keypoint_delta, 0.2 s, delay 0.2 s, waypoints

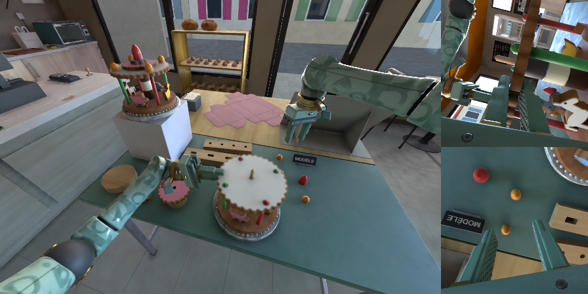R 260 338 435, 0 100 0, -97 0 -25, 43. L 1 381 307, 97 -10 -20, 10 99 -2, 14. Base. Head 0 41. Camera 536, 0 66 75, 100 0 0

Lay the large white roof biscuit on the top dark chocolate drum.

R500500499500500501500500500 L500501499500497503501506503 B500500499
